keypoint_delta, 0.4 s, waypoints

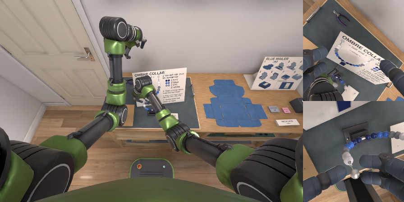R -52 788 440, 27 96 -4, 95 -27 -16, 16, tips 0 -17 129, 12 15 130, -12 16 131. L -89 440 565, -7 91 41, 82 -18 55, 72, tips 0 45 145, 12 -43 147, -12 -44 146. Base. Camera 1769, 0 87 50, 100 0 0

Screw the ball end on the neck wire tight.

R500500478493501518492498568t500500500i500500500m500500500 L500500500496501498504499503t500500500i500500500m500500500
